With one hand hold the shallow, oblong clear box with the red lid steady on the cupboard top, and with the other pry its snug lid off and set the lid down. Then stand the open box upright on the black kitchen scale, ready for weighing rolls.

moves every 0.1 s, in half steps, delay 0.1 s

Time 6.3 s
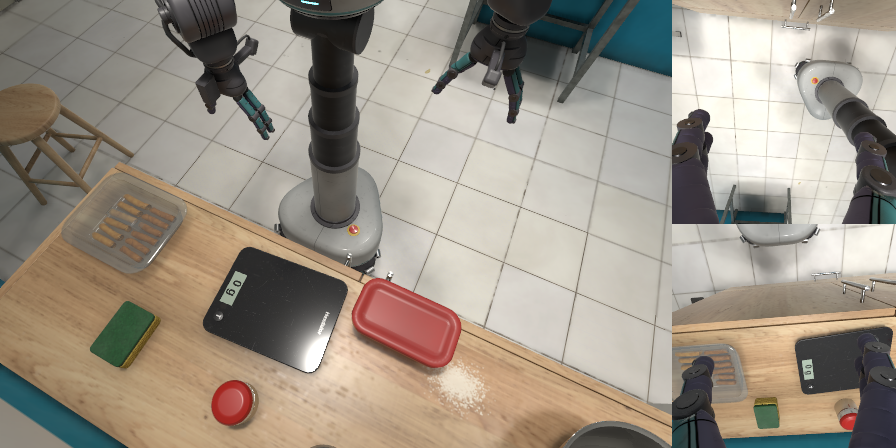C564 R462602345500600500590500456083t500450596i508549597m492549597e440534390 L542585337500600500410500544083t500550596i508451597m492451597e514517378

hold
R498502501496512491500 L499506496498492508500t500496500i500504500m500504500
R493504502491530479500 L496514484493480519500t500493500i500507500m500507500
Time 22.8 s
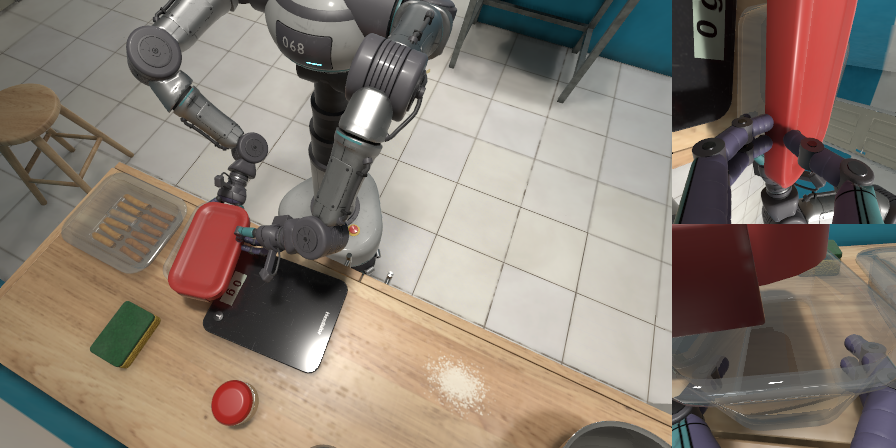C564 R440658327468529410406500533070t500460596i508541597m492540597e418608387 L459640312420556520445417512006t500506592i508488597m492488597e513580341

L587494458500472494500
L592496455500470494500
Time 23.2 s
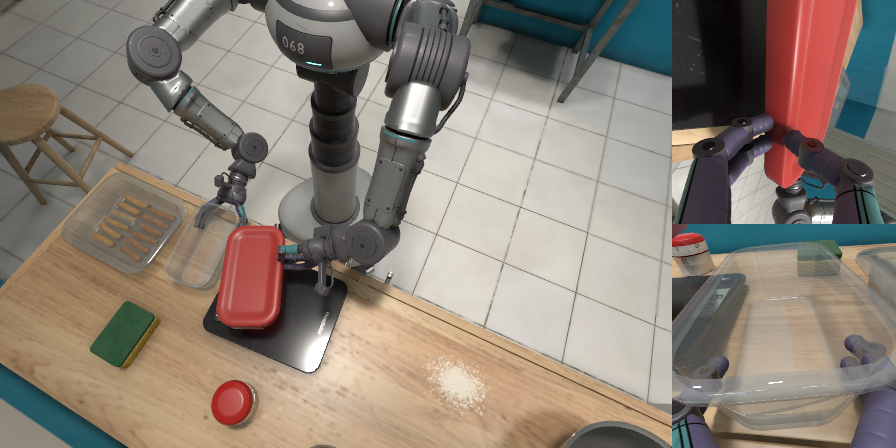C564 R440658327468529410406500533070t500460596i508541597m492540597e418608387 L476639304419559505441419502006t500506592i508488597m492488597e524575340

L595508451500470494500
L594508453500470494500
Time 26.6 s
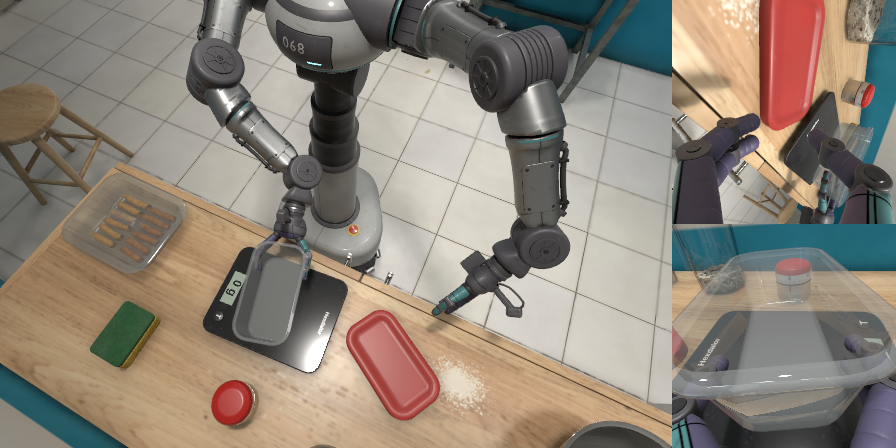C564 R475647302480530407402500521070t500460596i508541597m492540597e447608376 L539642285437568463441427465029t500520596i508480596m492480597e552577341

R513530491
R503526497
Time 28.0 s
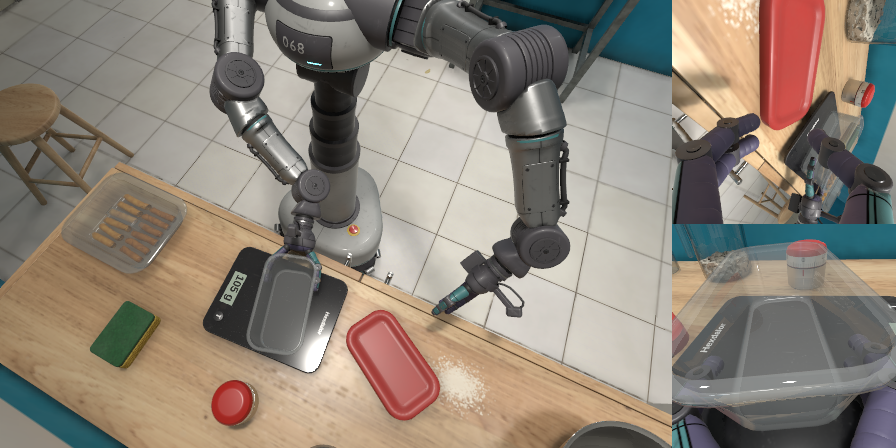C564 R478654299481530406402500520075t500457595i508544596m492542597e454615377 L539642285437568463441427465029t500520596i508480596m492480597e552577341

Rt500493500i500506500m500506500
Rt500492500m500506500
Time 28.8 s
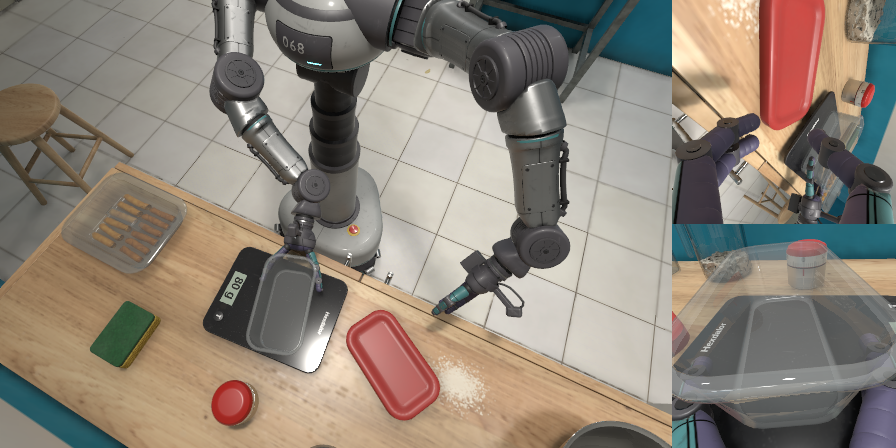C564 R478654300481530406402500520083t500450596i508550596m492549597e454615377 L539642285437568463441427465029t500520596i508480596m492480597e552577341

R507492539
R512490552
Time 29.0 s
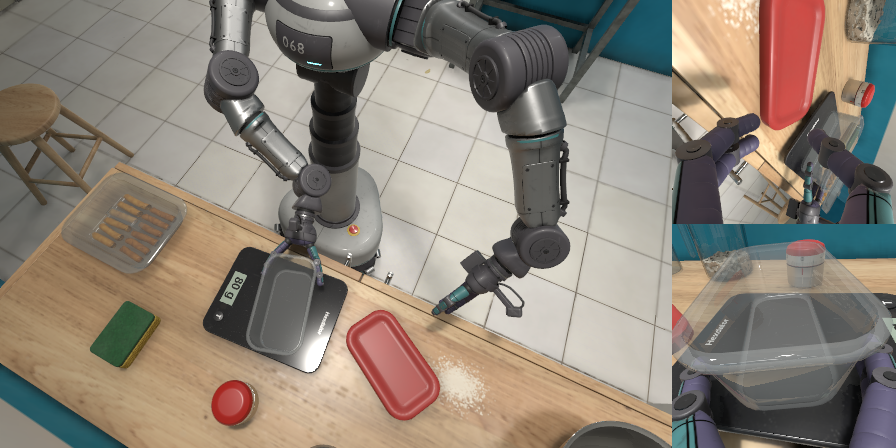C564 R478653303481530406402500520083t500450596i508550596m492549597e452614377 L539642285437568463441427465029t500520596i508480596m492480597e552577341

R514478559
R512470561
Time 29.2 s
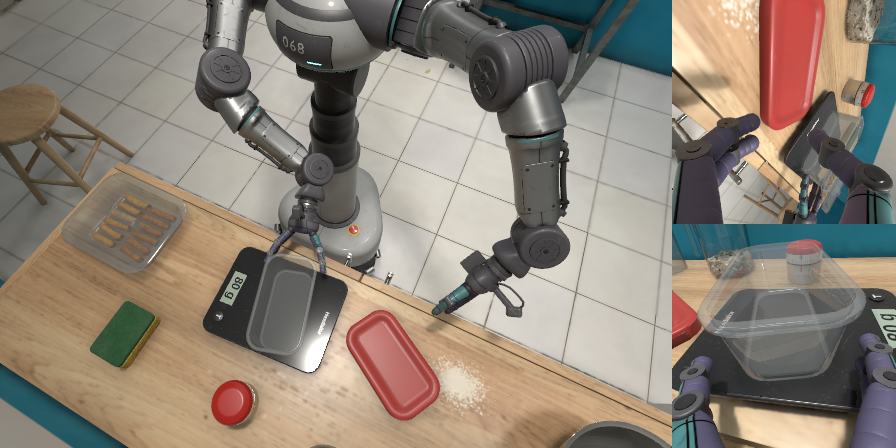C564 R480652309481530406402500520083t500450596i508550596m492549597e449612377 L539642285437568463441427465029t500520596i508480596m492480597e552577341

R509464554
R510462544
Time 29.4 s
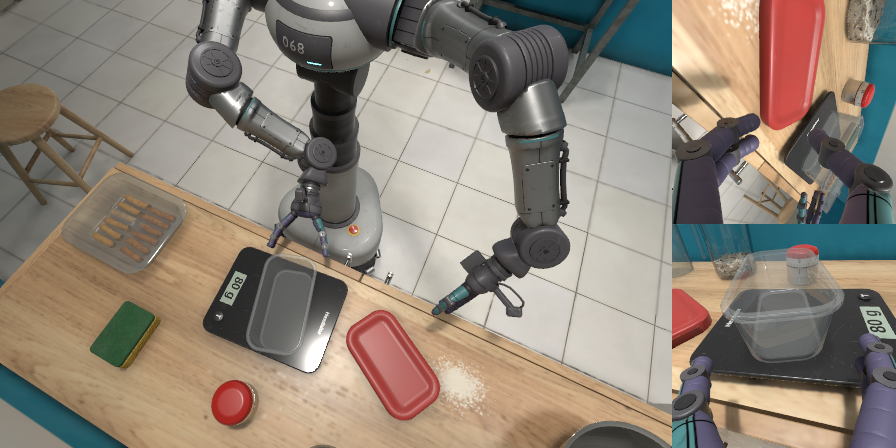C564 R481648315481529406402500520083t500450596i508550596m492549597e446609376 L539642285437568463441427465029t500520596i508480596m492480597e552577341

R508466533
R504474524
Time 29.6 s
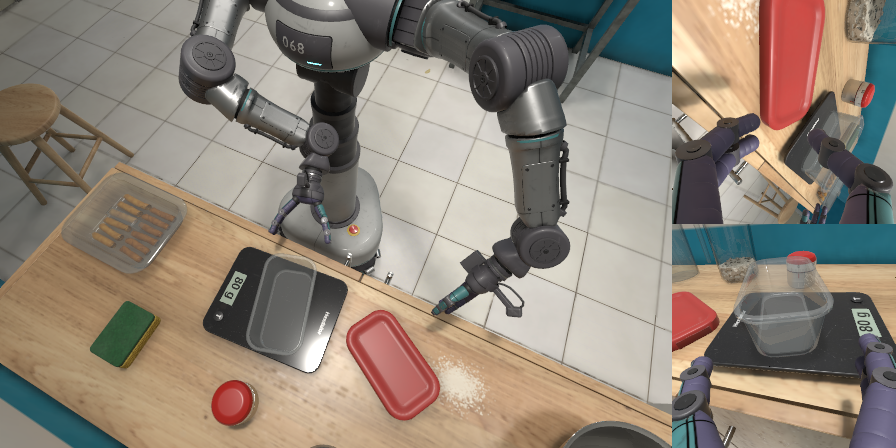C564 R482645319481530406402500520083t500450596i508550596m492549597e444606376 L539642285437568463441427465029t500520596i508480596m492480597e552577341

R502484515
hold
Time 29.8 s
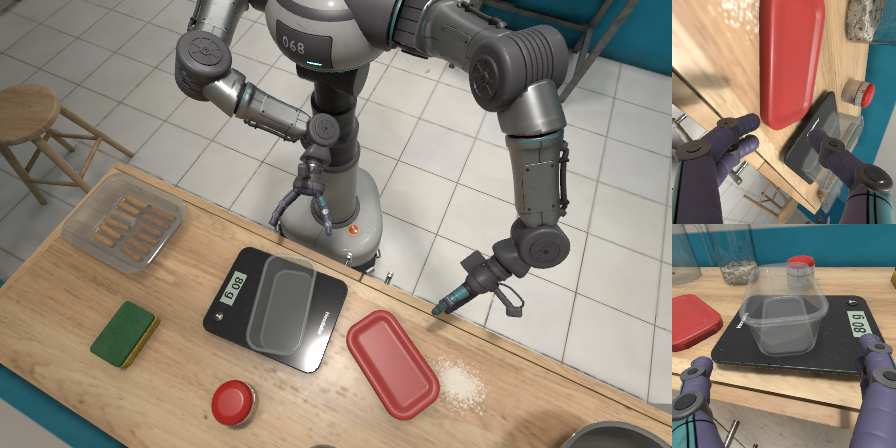C564 R482642321481530406402500520083t500450596i508550596m492549597e443604376 L539642285437568463441427465029t500520596i508480596m492480597e552577341

hold
hold
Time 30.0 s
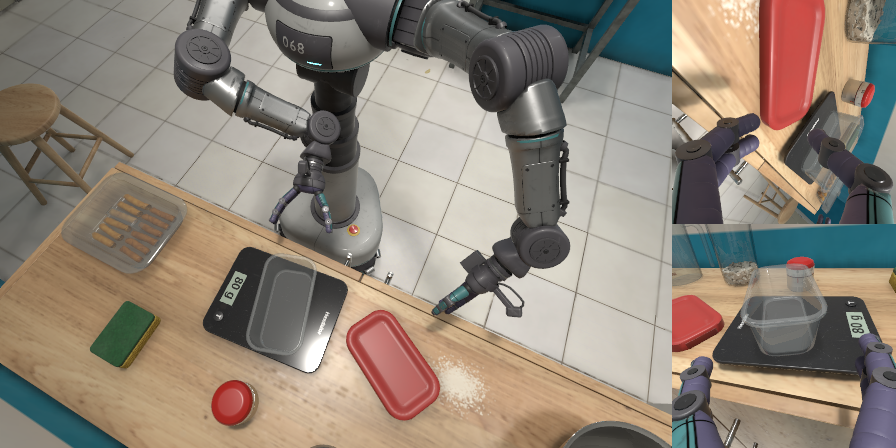C564 R482641322481530406402500520083t500450596i508550596m492549597e443604376 L539642285437568463441427465029t500520596i508480596m492480597e552577341

hold
hold
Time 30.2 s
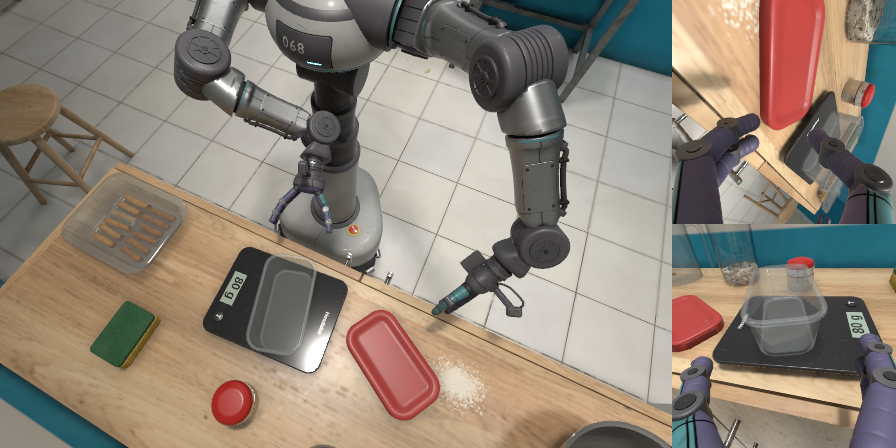C564 R482641322481530406402500520083t500450596i508550596m492549597e443604376 L539642285437568463441427465029t500520596i508480596m492480597e552577341

R500500500
hold
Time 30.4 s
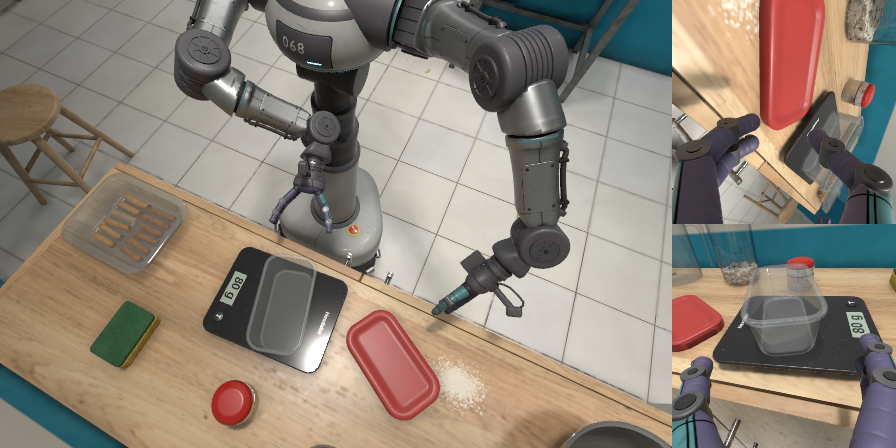C564 R482642322481530406402500520083t500450596i508550596m492549597e443604376 L539642285437568463441427465029t500520596i508480596m492480597e552577341

hold
hold
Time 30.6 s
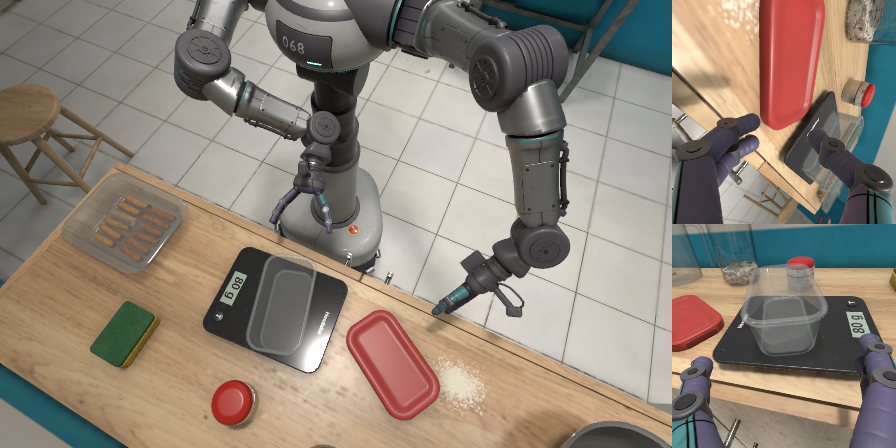C564 R482642322481530406402500520083t500450596i508550596m492549597e443604376 L539642285437568463441427465029t500520596i508480596m492480597e552577341

done
